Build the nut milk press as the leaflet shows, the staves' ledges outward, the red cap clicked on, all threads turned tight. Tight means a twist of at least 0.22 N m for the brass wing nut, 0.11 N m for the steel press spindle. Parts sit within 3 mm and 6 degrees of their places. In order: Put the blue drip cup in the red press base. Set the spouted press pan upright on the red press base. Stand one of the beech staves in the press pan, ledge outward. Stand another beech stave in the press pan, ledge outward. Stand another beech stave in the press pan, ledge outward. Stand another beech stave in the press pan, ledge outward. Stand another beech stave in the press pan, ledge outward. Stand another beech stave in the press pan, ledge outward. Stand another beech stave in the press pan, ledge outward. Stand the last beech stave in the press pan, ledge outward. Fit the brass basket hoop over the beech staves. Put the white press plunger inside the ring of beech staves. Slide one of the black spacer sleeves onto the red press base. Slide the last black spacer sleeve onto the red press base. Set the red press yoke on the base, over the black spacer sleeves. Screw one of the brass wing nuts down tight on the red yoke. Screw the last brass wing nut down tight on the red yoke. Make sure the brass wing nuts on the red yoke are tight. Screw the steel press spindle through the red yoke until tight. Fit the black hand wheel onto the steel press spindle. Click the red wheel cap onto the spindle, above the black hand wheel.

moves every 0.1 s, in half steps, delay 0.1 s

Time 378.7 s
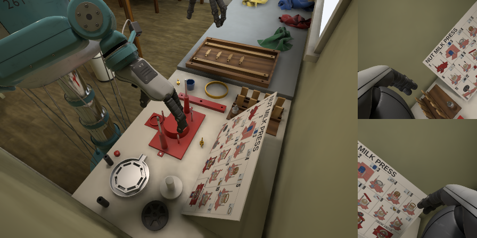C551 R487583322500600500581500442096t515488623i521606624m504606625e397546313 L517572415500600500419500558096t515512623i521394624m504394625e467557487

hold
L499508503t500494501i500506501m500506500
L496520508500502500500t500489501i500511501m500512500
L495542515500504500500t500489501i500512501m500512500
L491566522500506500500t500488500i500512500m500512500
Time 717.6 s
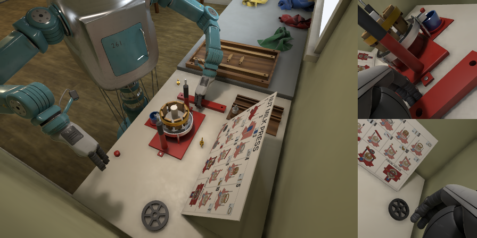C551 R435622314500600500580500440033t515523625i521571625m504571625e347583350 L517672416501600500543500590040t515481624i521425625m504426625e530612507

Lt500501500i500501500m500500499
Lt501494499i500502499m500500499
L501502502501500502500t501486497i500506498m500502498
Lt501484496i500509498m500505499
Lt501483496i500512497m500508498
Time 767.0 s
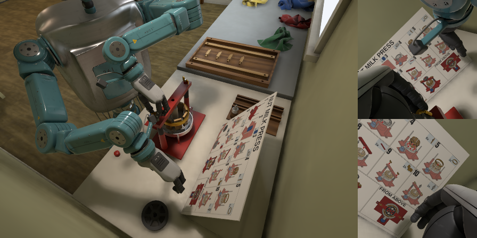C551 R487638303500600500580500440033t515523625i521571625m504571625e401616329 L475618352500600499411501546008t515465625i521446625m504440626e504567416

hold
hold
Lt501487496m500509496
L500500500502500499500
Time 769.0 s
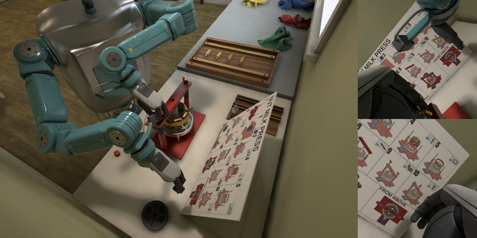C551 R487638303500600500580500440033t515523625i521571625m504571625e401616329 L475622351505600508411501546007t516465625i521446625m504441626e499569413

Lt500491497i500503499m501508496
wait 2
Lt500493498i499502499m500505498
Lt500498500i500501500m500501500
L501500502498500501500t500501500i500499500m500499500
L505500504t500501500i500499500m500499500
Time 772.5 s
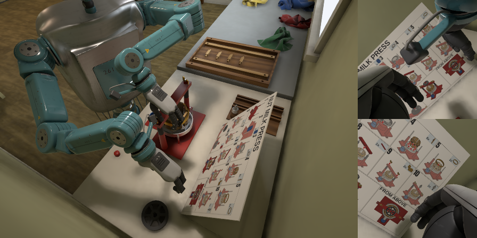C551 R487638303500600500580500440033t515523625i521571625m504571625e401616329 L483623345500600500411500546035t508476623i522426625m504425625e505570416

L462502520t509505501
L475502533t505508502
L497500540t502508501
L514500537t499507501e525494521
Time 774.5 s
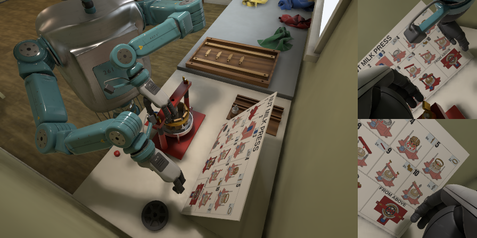C551 R487638303500600500580500440033t515523625i521571625m504571625e401616329 L479623353500600499411501546041t521481624i522426625m504425625e506570417

L538500495t495501500
L534500478t494498500
L520500466t495495500
L503500460t497493500
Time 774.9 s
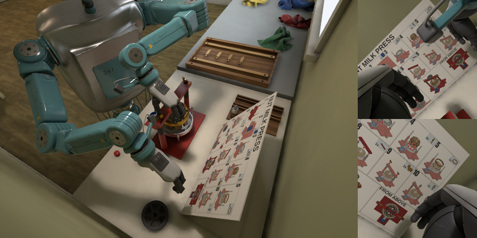C551 R487638303500600500580500440033t515523625i521571625m504571625e401616329 L486623351500600500411500546047t514488625i522426625m504425625e510570420

L486500463t501492500
L469500471t505493500
L459500485t508495500
L457502502t510499500
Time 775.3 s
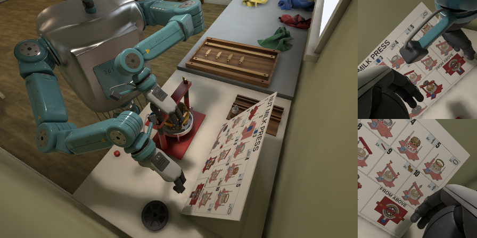C551 R488638303500600500580500440033t515523625i521571625m504571625e401616329 L483623345500600500411500546036t508476624i522426625m504425625e505571416

L462504520t508504501e493492497
L475502533t505507501
L494500539t502508501
L513500538t499507501
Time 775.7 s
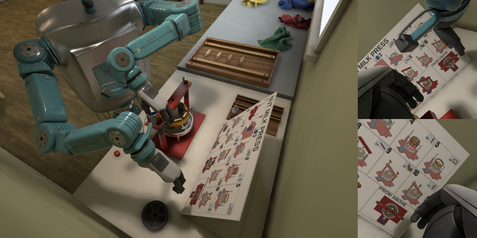C551 R487638303500600500580500440033t515523625i521571625m504571625e401616329 L477624350500600499411500546036t519476624i522426625m504425625e503570415

L529500526t497506500
L538500512t495504500
L537502493t495502500
L532502482t495499500
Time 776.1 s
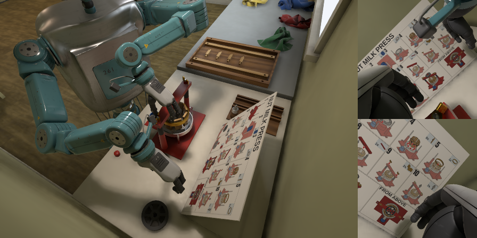C551 R487638303500600500580500440033t515523625i521571625m504571625e401616329 L482624354500600499411500546045t519486625i522426625m504425625e509570420

L516500488t495496500
L501500502t497493500
L494498505t499492499
Lt500493499
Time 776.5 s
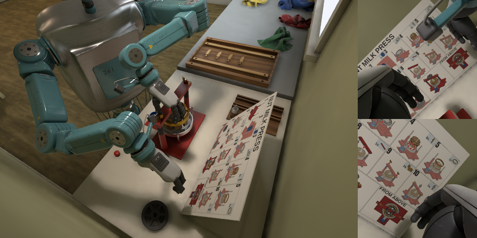C551 R487638303500600500580500440033t515523625i521571625m504571625e401616329 L485624353500600500411500546044t513484625i522426625m504425625e510571420

hold
L500500500t501496500
L500500500t502496500
L492500499500508500500t502496500
L482500498500518500500t503496500
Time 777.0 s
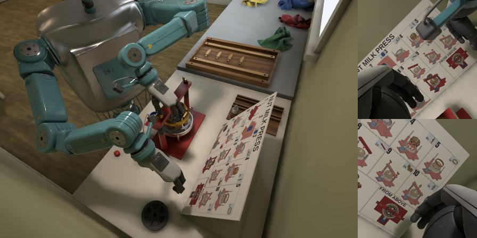C551 R487638303500600500580500440033t515523625i521571625m504571625e401616329 L484624353500600499411500546040t513481624i522426625m504425625e510571420

L469500498500530500500
L462498498500536500500t502500500e504494505
L464498499500534500500t501502500e504494505
L476500500500524500500t500498500i500502500m500503500e504496505
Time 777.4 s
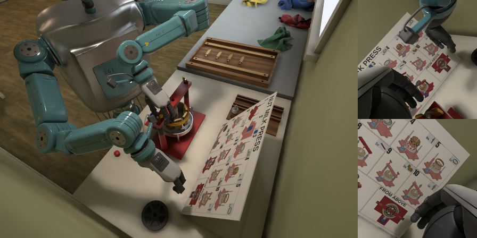C551 R487638303500600500580500440033t515523625i521571625m504571625e401616329 L477623353500600499424501565037t516478624i522426625m504425625e510570421

L487500499500512500500t499496500i500504500m500505500
Li500504500m500505500
Lt500496500i500504500m500505500
Lt500496500i500504500m500505500
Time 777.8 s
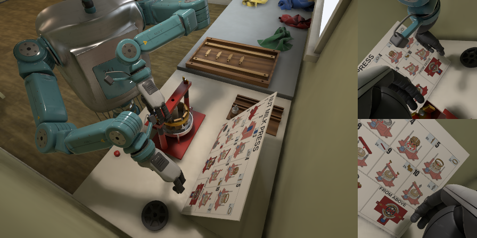C551 R487638303500600500580500440033t515523625i521571625m504571625e401616329 L475623353501600499429501571029t515475624i522430625m504431625e510569421

Lt500496500i500504500m500505500
Lt500496500i500504500m500505500
Lt500496500i500504500m500505500
Lt500496500i500504500m500505500
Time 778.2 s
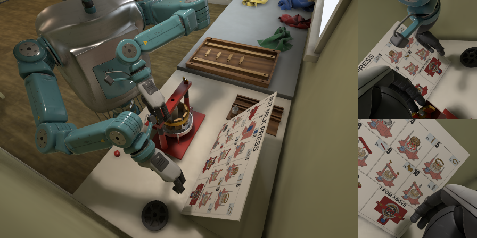C551 R487638303500600500580500440033t515523625i521571625m504571625e401616329 L475623353500600499429501571020t515470624i522435625m504436625e510569421

Lt500496500i500504500m500505500
Lt500496500i500505500m500505500
Lt500498500i500505500m500501500
Lt500499500i500501500m500502499
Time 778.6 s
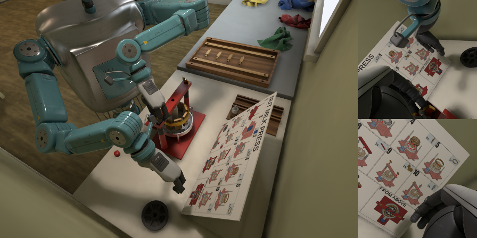C551 R487638303500600500580500440033t515523625i521571625m504571625e401616329 L475623352500600499429501571012t515467625i522440626m504441626e510569421

Lt501489497i499506498m500505498
Lt502479492i499512495m501508496
Lt503472488i499517493m501511495
hold
Li498516493m500511495
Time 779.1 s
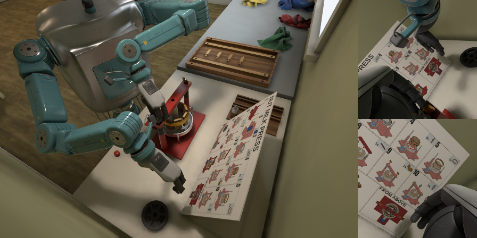C551 R487638303500600500580500440033t515523625i521571625m504571625e401616329 L475623353500600499429501571008t516465624i522441625m504441625e510570421

hold
hold
L503500500500528500500
L503500500500558500500
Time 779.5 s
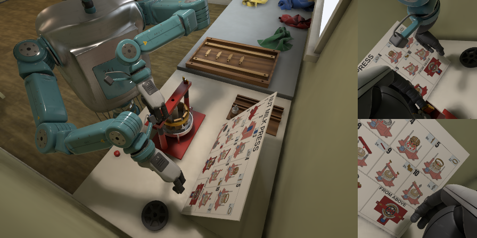C551 R487638303500600500580500440033t515523625i521571625m504571625e401616329 L475623352500600499429501571008t516464624i521441625m503442625e510570421

L503500500500570500500
L502500499500572500500
L500500500500572500500t498474489i500518493m501507497e535514541
L500500500500572500500
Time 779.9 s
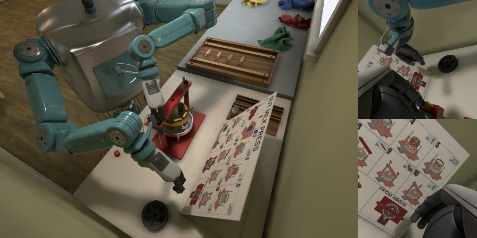C551 R487638303500600500580500440033t515523625i521571625m504571625e401616329 L475624353500600500468500595007t519464624i520441625m503444624e518573429

L500500500500572500500
L500500500501572502500
L499500498500572500500t497474489i497517493
L499500498500572500500
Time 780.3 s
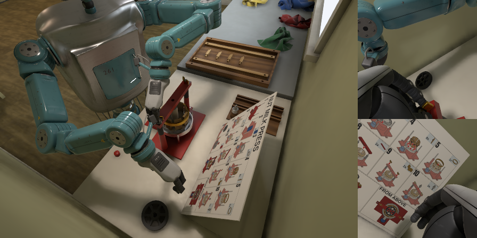C551 R487638303500600500580500440033t515523625i521571625m504571625e401616329 L475624353500600500520500598006t519464624i523441625m504444625e523577435

L499500498500572500500
L499500498500572500500
L497500500500574500500t494475489i499519492
L497500500500574500500e473518463
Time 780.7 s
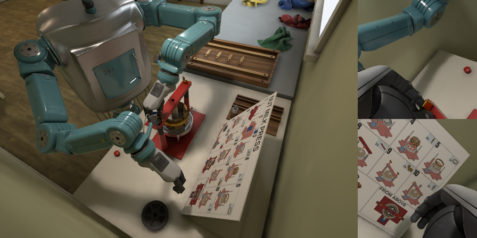C551 R487638303500600500580500440033t515523625i521571625m504571625e401616329 L475624353499600500566500575006t522463624i520440625m504446624e523584434

L496500501500574500500t489476489m501504498
L496498501499574498500t488476488i500521491
L494498502502572499500
L494498502502572499500t488476488i501522490m501500499
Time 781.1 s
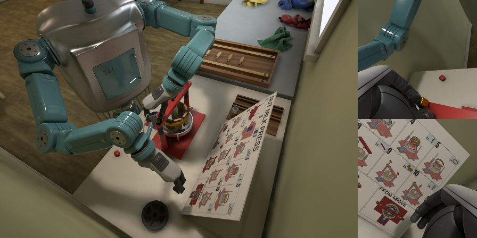C551 R487638303500600500580500440033t515523625i521571625m504571625e401616329 L476624352499600500595501532004t522462624i519438626m504449623e516587425

L494498505500574497500e435484438
L494498505500570497500t486477489i502522491m500499500e434470446
L495498506502546499500e453476465
hold
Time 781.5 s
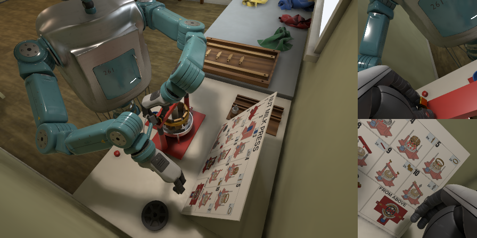C551 R487638303500600500580500440033t515523625i521571625m504571625e401616329 L476624352499600500598501483003t523462623i518438625m504449623e504584413

L495498506
R498498501 L498500501500500500500
R498498501
hold
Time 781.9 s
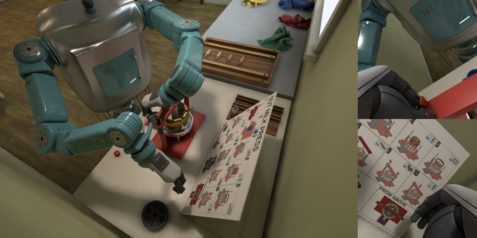C551 R487638303500600500580500440033t515523625i521571625m504571625e401616329 L476624352498600500597502477003t523462623i517438625m504449623e502584412

hold
R500500500
Lt490481492i502519493
Lt495493498i501507498
Lt500501500i500499500
Lm500498500
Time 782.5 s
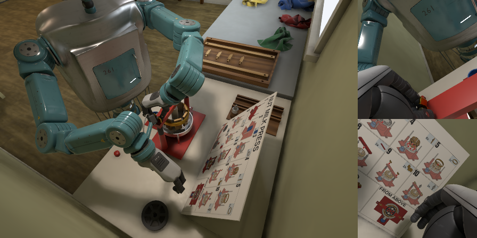C551 R487638303500600500580500440033t515523625i521571625m504571625e401616329 L476624352497600499597502477004t524462623i518438625m504449623e502584412

L500500503t498502500i500498500m500497500
Lt498502500i500498500m500496500
Lt497505500i500495500m500492501
Lt494508500i501493500m500485502
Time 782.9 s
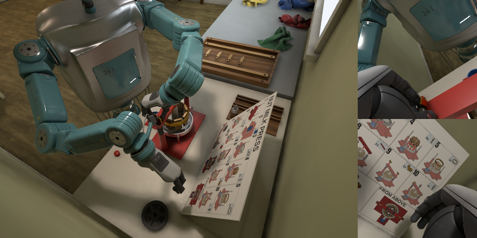C551 R487638303500600500580500440033t515523625i521571625m504571625e401616329 L475624352498600499597502476009t524465624i517435625m504447623e502584412

Lt491509501i502493500m500484503
Lt494505501i501498500m500490502
Li502502500m500498501
Li502505500m500502500
